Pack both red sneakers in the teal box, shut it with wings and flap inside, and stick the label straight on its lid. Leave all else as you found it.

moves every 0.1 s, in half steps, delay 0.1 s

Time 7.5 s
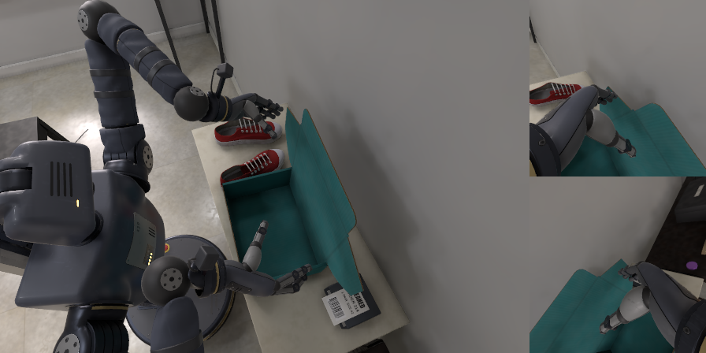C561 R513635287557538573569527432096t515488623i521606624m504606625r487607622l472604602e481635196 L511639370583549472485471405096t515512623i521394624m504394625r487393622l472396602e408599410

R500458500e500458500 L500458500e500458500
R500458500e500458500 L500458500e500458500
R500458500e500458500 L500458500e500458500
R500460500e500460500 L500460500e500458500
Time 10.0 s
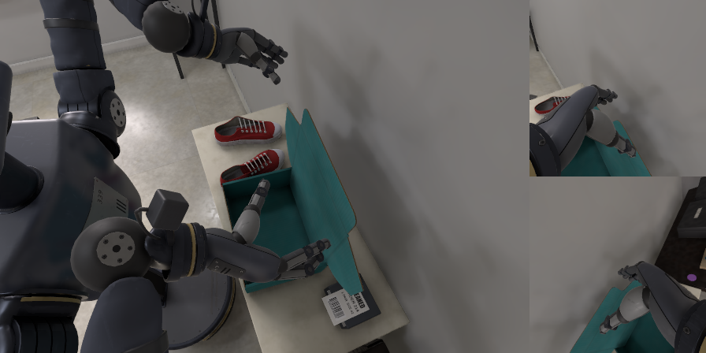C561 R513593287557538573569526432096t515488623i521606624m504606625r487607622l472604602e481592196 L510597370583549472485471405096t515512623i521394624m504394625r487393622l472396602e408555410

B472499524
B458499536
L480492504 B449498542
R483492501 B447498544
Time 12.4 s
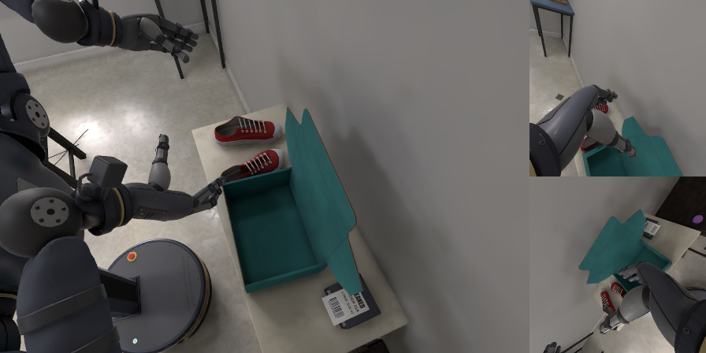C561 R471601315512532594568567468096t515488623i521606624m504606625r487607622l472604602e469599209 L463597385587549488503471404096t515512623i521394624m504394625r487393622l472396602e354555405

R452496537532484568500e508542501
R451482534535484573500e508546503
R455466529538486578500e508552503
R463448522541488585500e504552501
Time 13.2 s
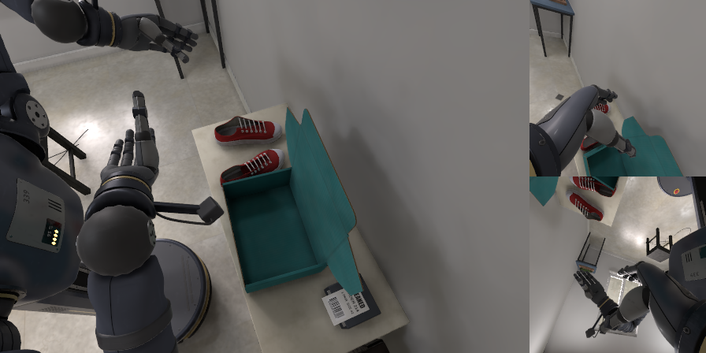C561 R455584326490470595462589524096t515488623i521606624m504606625r487607622l472604602e472620210 L462597385587549488503471404096t515512623i521394624m504394625r487393622l472396602e354555405

R581408464547498614500e490566499
R611418450547498619500e487566496
R641438437547498621500e484568497
R666466424546500623500e480570498
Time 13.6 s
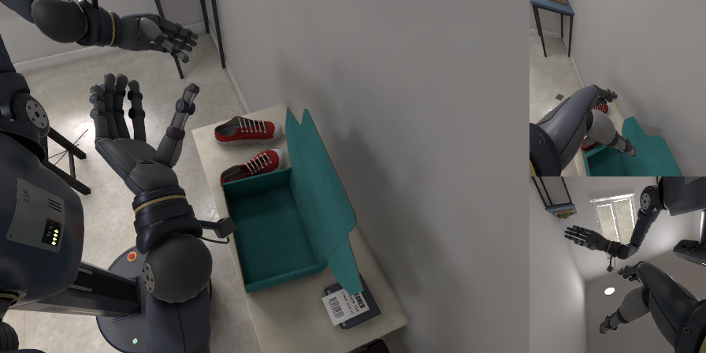C561 R472563318527446580411519542096t515488623i521606624m504606625r487607622l472604602e470633209 L462597385587549488503471404096t515512623i521394624m504394625r487393622l472396602e354555405

R682502415547500625500e476570496
R690538409548502623500e472568495
R682556421541508612500
R664562443533516597500
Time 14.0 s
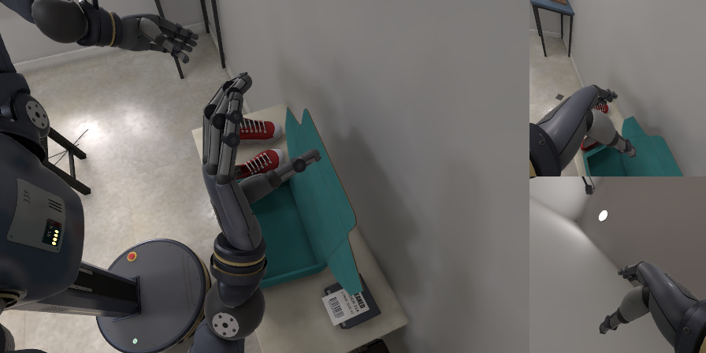C561 R512563300570468564438429532096t515488623i521606624m504606625r487607622l472604602e465646208 L462597385587549488503471404096t515512623i521394624m504394625r487393622l472396602e354555405

R646572460525520590500
R626584468519520584500e508508526
R595572466514522572500e510500522
R570556460513526563500e511490516
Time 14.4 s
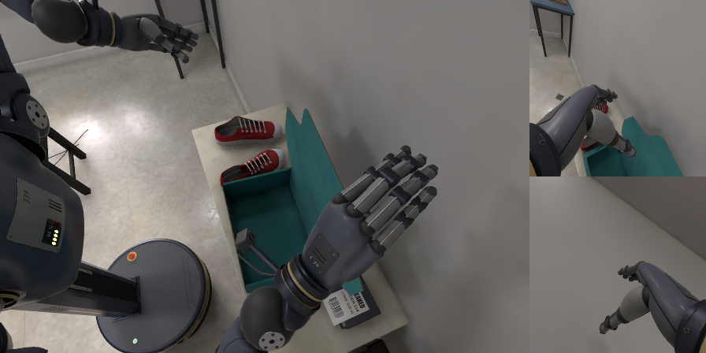C561 R545581289585511552502402518096t515488623i521606624m504606625r487607622l472604602e465649211 L462597385587549488503471404096t515512623i521394624m504394625r487393622l472396602e354555405

R567562442510526564500e510488509
R572590429508520570500e506494508
R561610432507510574500e504498508
R539614445508500572500e504498506
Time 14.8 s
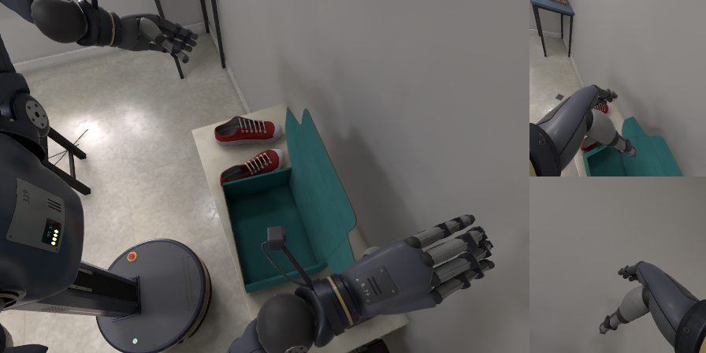C561 R561598277577549541552415505096t515488623i521606624m504606625r487607622l472604602e467648213 L462597385587548488503471404096t515512623i521394624m504394625r487393622l472396602e354555405

R515606461507494568500e503498505
R494592473507488563500e503498505
R478578482508482558500e503498505
R470564490509480549500e503498503
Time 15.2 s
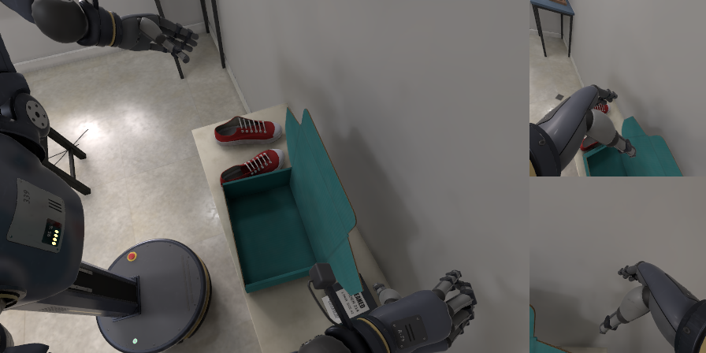C561 R564623268541578547587451504096t515488623i521606624m504606625r487607622l472604602e467648215 L463597385587549488503471404096t515512623i521394624m504394625r487393622l472396602e354555405

R466550495511478544500e501498503
R464544494513476538500e499500502
R468540487515482532500e495506496
R473540479517488527500e492512491
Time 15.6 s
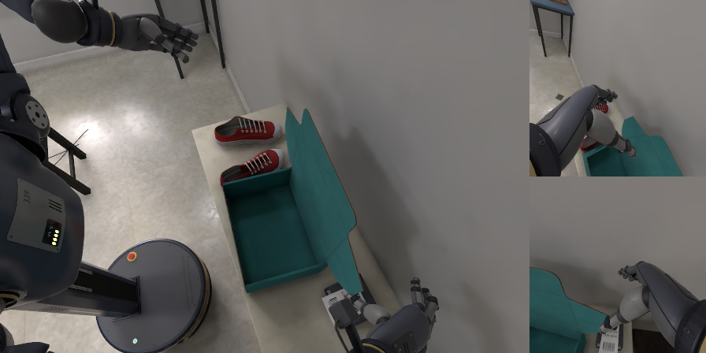C561 R555635266505581558597482517096t515488623i521606624m504606625r487607622l472604602e468648215 L463597385587548488503471404096t515512623i521394624m504394625r487393622l472396602e354555405

R478534478516490522500
R481526481513492517500
R486520485511494512500
R490512491508496509500
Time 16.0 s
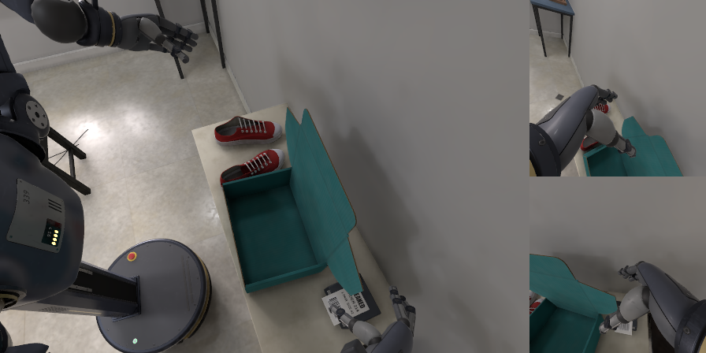C561 R549642263486573567597496524096t515488623i521606624m504606625r487607622l472604602e466650213 L462597385587549488503471404096t515512623i521394624m504394625r487393622l472396602e354555405

R494506494504498506500
hold
hold
hold
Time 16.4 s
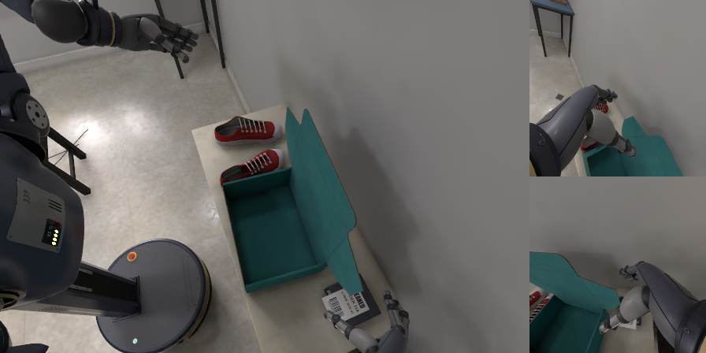C561 R548644261482570569597500526096t515488623i521606624m504606625r487607622l472604602e465651213 L462597385587549488503471404096t515512623i521394624m504394625r487393622l472396602e354555405

hold
L501502498496500499500
L501506496490502499500
L504510495482502498500e496510511
L504514493473502498500e496512513
L506518487465504497500e494520519
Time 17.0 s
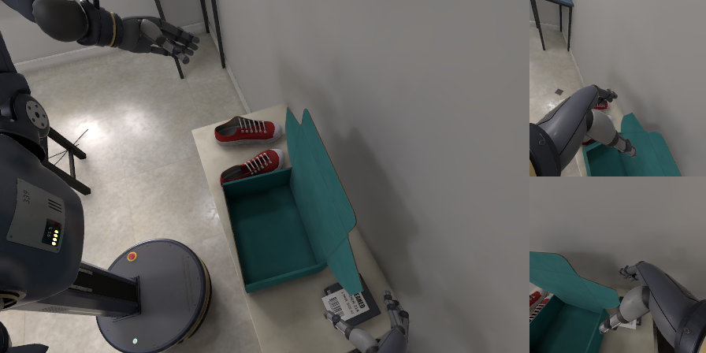C561 R548644261482570569597500526096t515488623i521606624m504606625r487607622l472604602e465651213 L463598384587547484502464407096t515512623i521394624m504394625r487393622l472396602e354557406

L508518484457504496500e494528525
L511514480447504493500e493534529
L512510477439504493500e491538533
L513504475432504490500e492544537
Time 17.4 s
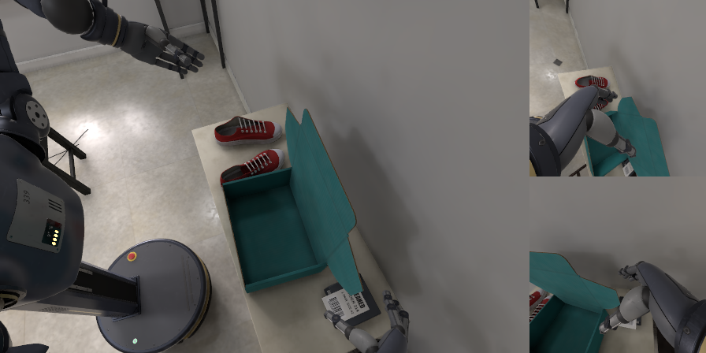C561 R548644261482570569597500526096t515488623i521606624m504606625r487607622l472604602e465651213 L465602380588536468498437423096t515512623i521394624m504394625r487393622l472396602e353562411

L514496475424502488500e491552539
L516484482416500485500e491560539
L518472489409496483500e491566539
L520460502401494480500e491572539
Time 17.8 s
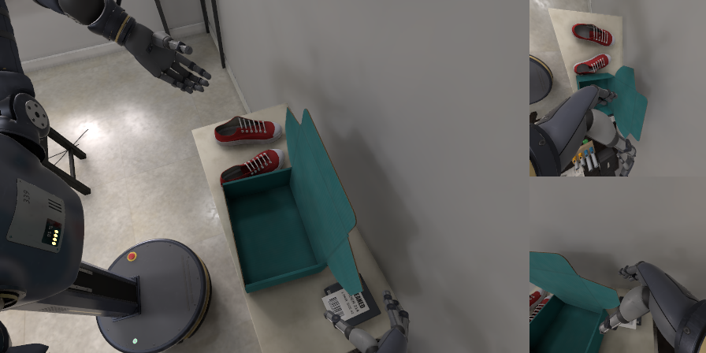C561 R548644261482570569597500526096t515488623i521606624m504606625r487607622l472604602e465651213 L468600374589505455490405469096t515512623i521394624m504394625r487393622l472396602e351573419

L522452522397490479500e494578538
L523448545394486478500e494586536
L521452570387482478500e496592532
L520462599384478476500
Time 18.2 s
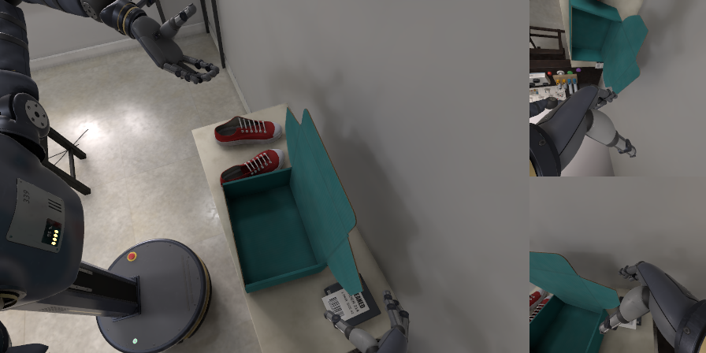C561 R548644261482570569597500526096t515488623i521606624m504606625r487607622l472604602e465651213 L473588379590462476474413542096t515512623i521394624m504394625r487393622l472396602e350589427

L518482624381472478500
L515512646380466481500e501598515
L509548659379462485500
L502592665379458490500
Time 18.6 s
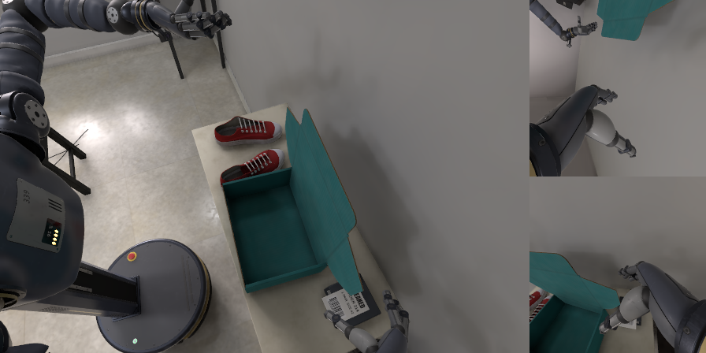C561 R548644261482570569597500526096t515488623i521606624m504606625r487607622l472604602e465651213 L477584407581453536451481585096t515512623i521394624m504394625r487393622l472396602e350610432

L495632654380454494500
L485674634382450501500
L477708602386448507500
L468728565387446511500
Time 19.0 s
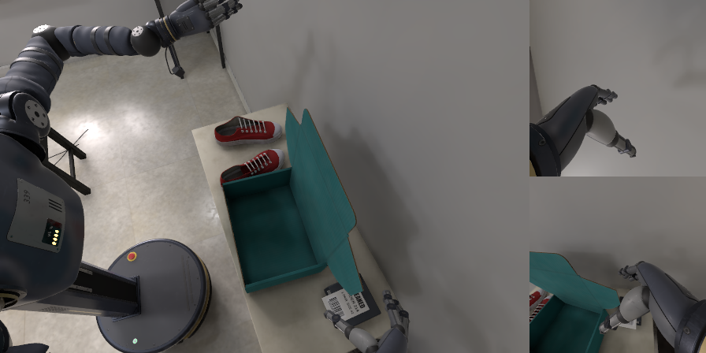C561 R548644261482570569597500526096t515488623i521606624m504606625r487607622l472604602e465651213 L475613443558508581427549547096t515512623i521394624m504394625r487393622l472396602e351632431

L466708533391448504500
L474654515403450487500e530602459
L485604508417448471500e536592455
L491584501423448466500e540588450
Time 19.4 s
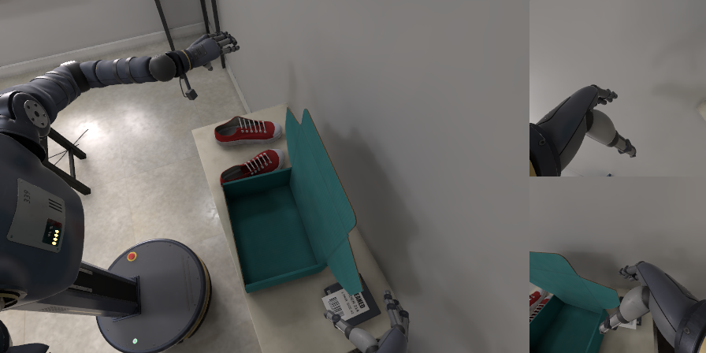C561 R548644261482570569597500526096t515488623i521606624m504606625r487607622l472604602e465651213 L468659452529571564424558471096t515512623i521394624m504394625r487393622l472396602e356655424

L494584492427450467500e542582444
L499582483434452472500e544572443
L503574478445454476500e545564441
L506566475458456480500
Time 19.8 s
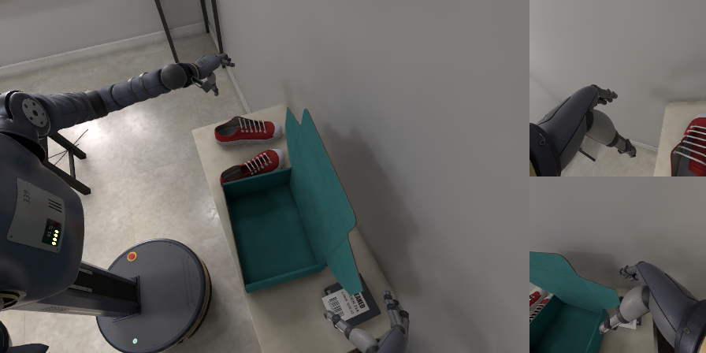C561 R548644261482570569597500526096t515488623i521606624m504606625r487607622l472604602e465651213 L467678449531590529458541419096t515512623i521394624m504394625r487393622l472396602e365673412

L509560473468460483500
L509552472473464485500
L507546471477466488500
L508542469480470489500
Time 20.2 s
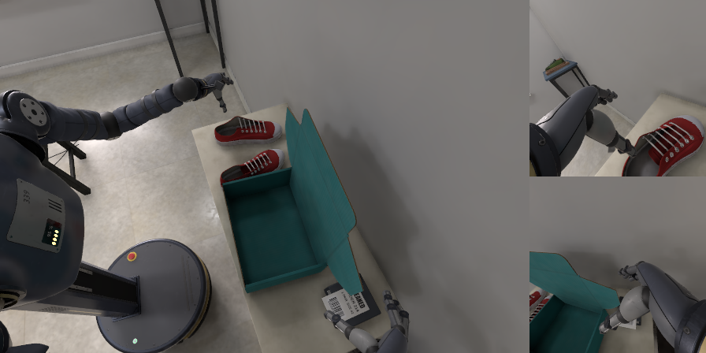C561 R548644261482570569597500526096t515488623i521606624m504606625r487607622l472604602e465651213 L469692442538591514490520402096t515512623i521394624m504394625r487393622l472396602e373684400

L510536470484474492500
L507530473485476493500
L506524477487480494500
L505520478491486497500
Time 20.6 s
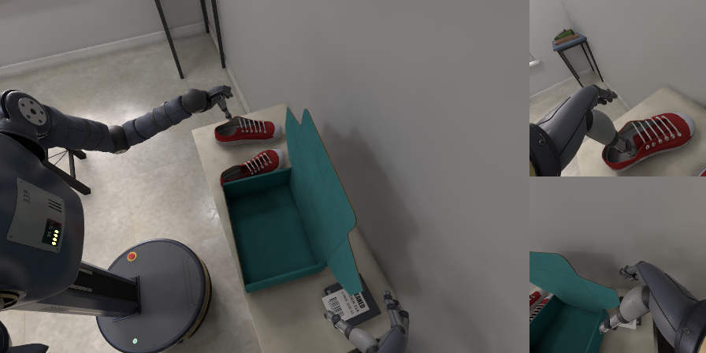C561 R548644261482570569597500526096t515488623i521606624m504606625r487607622l472604602e465651213 L471700436542590511512506401096t515512623i521394624m504394625r487393622l472396602e380689390

L503514484494490498500
L501510490496494499500
L501504496498496499500
hold
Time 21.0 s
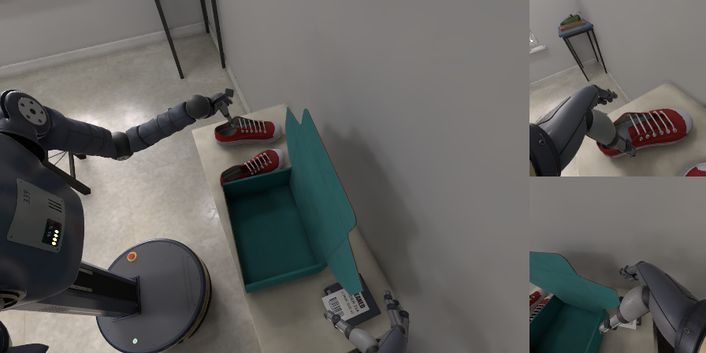C561 R548644261482570569597500526096t515488623i521606624m504606625r487607622l472604602e465651213 L471703432543590509520501402096t515512623i521394624m504394625r487393622l472396602e383691386

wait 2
R500500500
R501502503t500503501i500497501m500496500r500496500l500498501 Lt500497501i500503501m500503500r500503500l500502501
R505504504t500507502m500498500 L501500498t500494502m500502500
R506504506t500503501m500497500 L501500498498500499500t500498501m500503500
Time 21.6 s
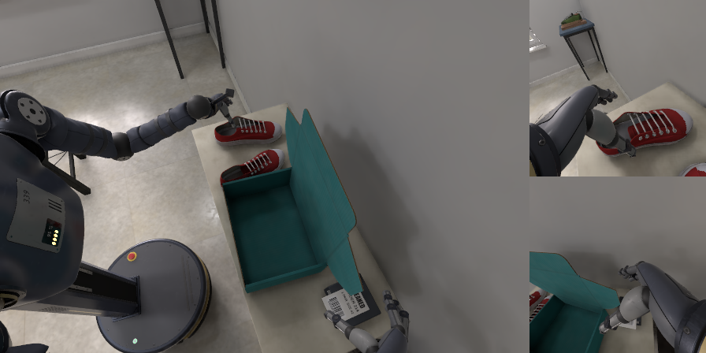C561 R548644261482570569597500526096t515488623i521605624m504605625r488605622l472604603e465651213 L472703432543590509521500402096t515511623i521395624m504394625r487394622l472396603e383691386

R506504506t500503501i500497501r500496500l500497502 Lr500501500
R508506507t500509502i500494502m500496500r500494500l500495503 Lm500501500
R508508507t500502500i500497500r500497500l500501500
R508508509t500505499i500494499m500491500r500495500l500497502
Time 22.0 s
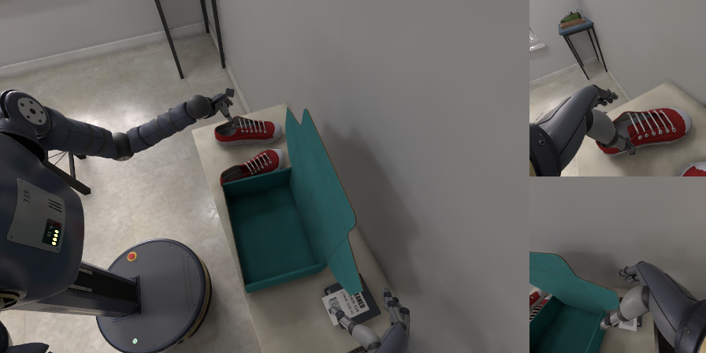C561 R550645263482570569597500526091t515495625i521600626m504602625r488599622l472600605e466651214 L472703432543590509521499402096t515509624i521397625m504397625r488397622l472398603e383691385

R508506509t500505499i500493499m500495500r500495500l500496502
R508506507i500495499m500492500r500495500l500492503
R508506507t500503500i500496500r500495500l501493503
R508508507t500503500i500495500m500492500r500495500l501495502
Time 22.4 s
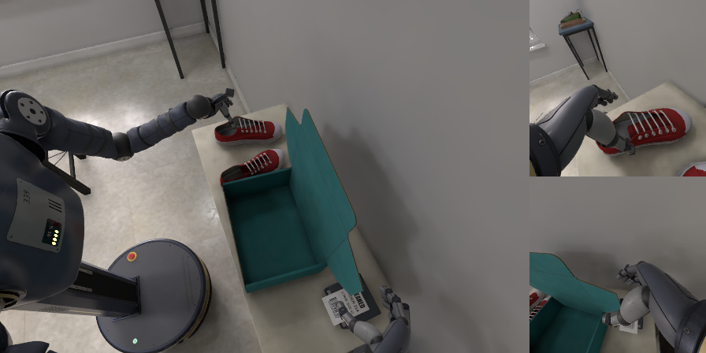C561 R551647264482570569597500526076t515502625i521592625m504594625r488593622l472595607e467651216 L472703432543590509521499402096t515509624i521397625m504397625r488397622l472398603e383691385

R510508508t500503500i500494500m500495500r500495500l500494501
R510508509t500507500i500495500m500495500r500495500l500495501
R508506509t500509500i500495500m500495500r500495500l500496500
R508506507t500510500i500495500m500495500r500492500l500496500
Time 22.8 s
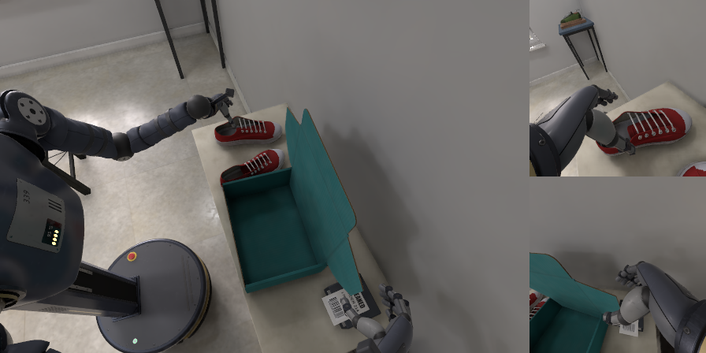C561 R553649266482570569597500526064t515506625i521585625m504586625r488587622l473586609e468650218 L472703432543590509521499402096t515509624i521397625m504397625r488397622l472398603e383691385

R508506507t500503500i500495500m500495500r500495500
R508508507t500506500i500495500m500492500r500492500l500493500
R506508506t500503500i500495500m500495500r500495500l500496500
R506504506t500503500i500495500m500495500r500495500l500497500
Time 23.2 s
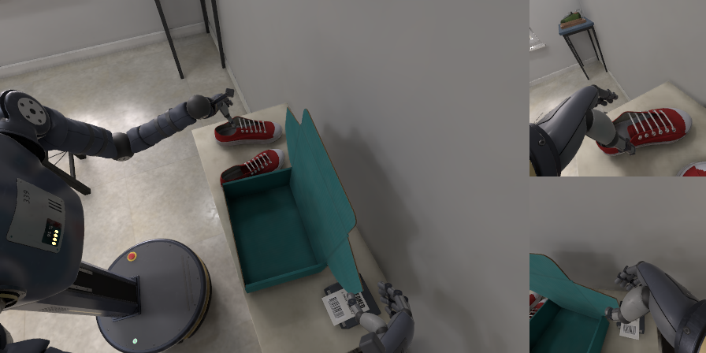C561 R555650268482570569597500526049t515515625i521579625m504579625r488579622l473581610e468649220 L472703432543590509521499402096t515509624i521397625m504397625r488397622l472398603e383691385

R505502504t500504500i500495500m500496500r500496500l500497500
R501502503t500503499i500498500m500499500
R500502500t500511498i500495499m500497499r500499500
Rt500502500i500499500m500499500l500499500
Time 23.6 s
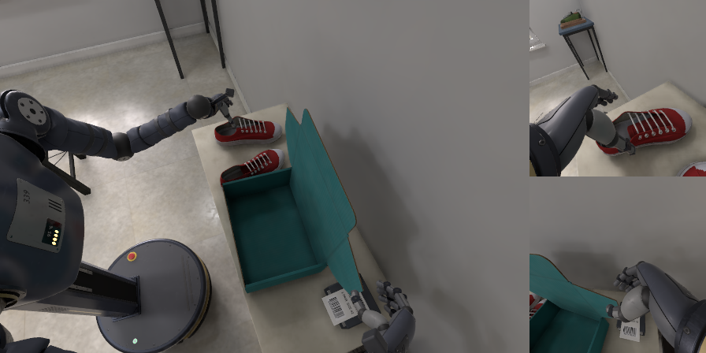C561 R556651269482570569597500526039t515520625i521573625m504573625r488573622l473576609e469649221 L472703432543590509521499402096t515509624i521397625m504397625r488397622l472398603e383691385

Rt500504500i500497500m500498500
Rt500497501i500501501m500500501
Ri500501500 L500502500
Rt500497500m500501500 L506512500
L514526502
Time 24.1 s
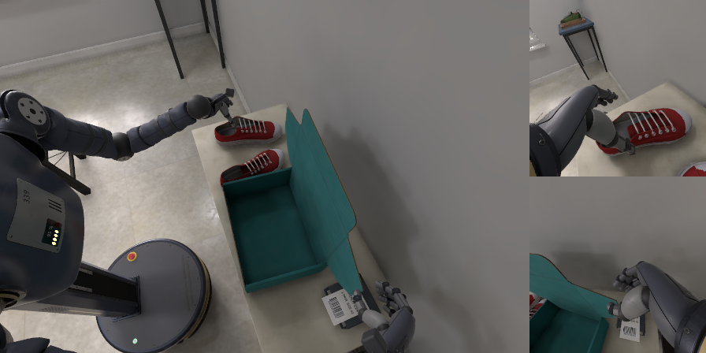C561 R556651269482570569597500526034t515523624i521572626m504572626r488573622l473575609e469649221 L472703432543590509521499402096t515509624i521397625m504397625r488397622l472398603e383691385

L524546504
L532564504
L534568505
L532562506
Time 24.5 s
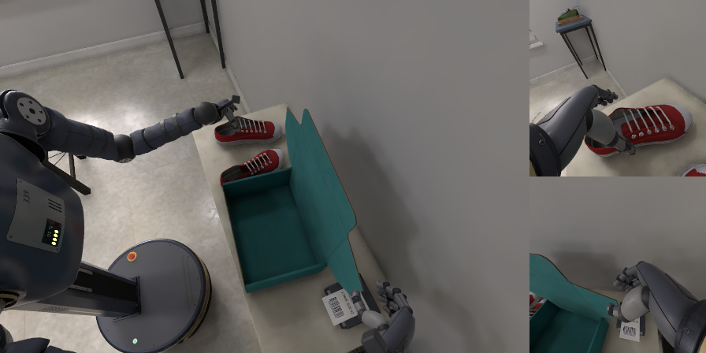C561 R556651269482570569597500526036t515521624i521572625m504573625r488573622l473575609e469649221 L477713432543590508521499402096t515509624i521397625m504397625r488397622l472398603e385691383

L524552504
L518538504
L512524502
L506514502
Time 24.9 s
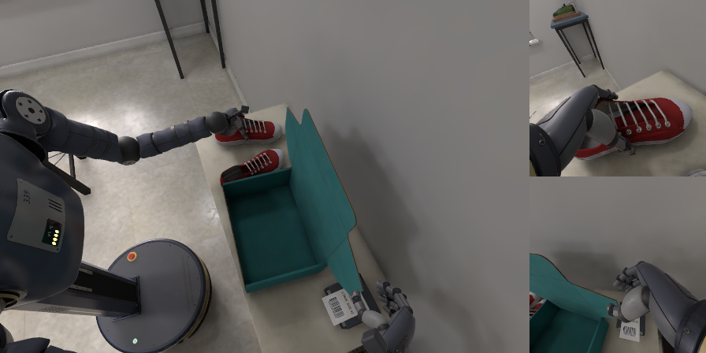C561 R556651269482570569597500526036t515521624i521572625m504573625r488573622l473575609e469649221 L482724433543590509521499402096t515509624i521397625m504397625r488397622l472398603e390691381

L502506501
hold
hold
Lt500494500i500505500m500504500r500504500l500501501
Lt500487500i500512500m500512500r500512500l500507504
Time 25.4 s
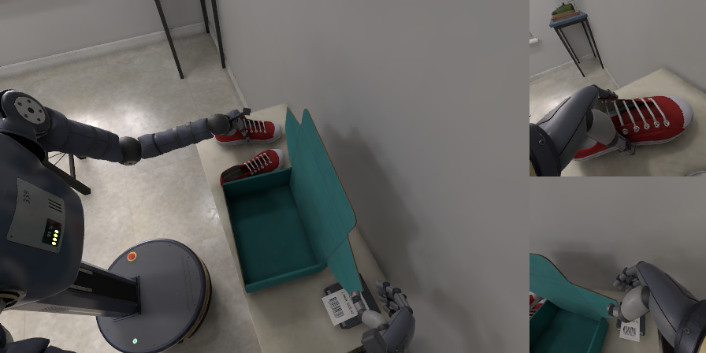C561 R556651269482570569597500526036t515521624i521572625m504573625r488573622l473575609e469649221 L483726434543590509521499402096t515509624i521397625m504397625r488397622l472398603e390691381

Lt500487500i500512500m500512500r500512500l500504502
Lt500501500i500511500m500512500r500512500l500496498
Li500512500m500512500r500512500
Lt499490501i500501500m500499500r500504500l500498499
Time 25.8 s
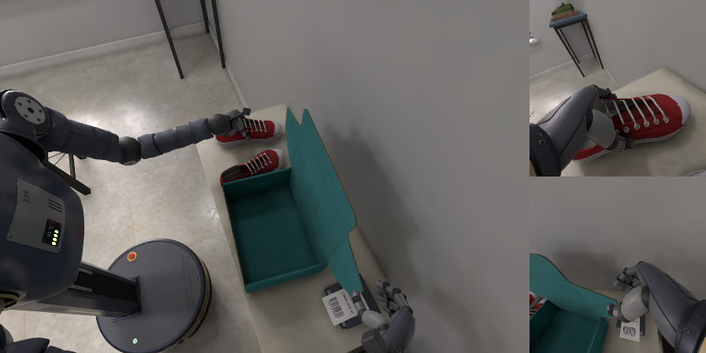C561 R556651269482570569597500526036t515521624i521572625m504573625r488573622l473575609e469649221 L483726433543590509521499402075t516501624i521411626m504410625r488410622l472400604e390691381

Lt500471500i500503500m500498500l500499500
Lt501457497i500509500m500501500r500499500l500501500
Lt502460495i500516499m500509499r500505500l500502501
Lt501464495i499519499m500512498l500503502
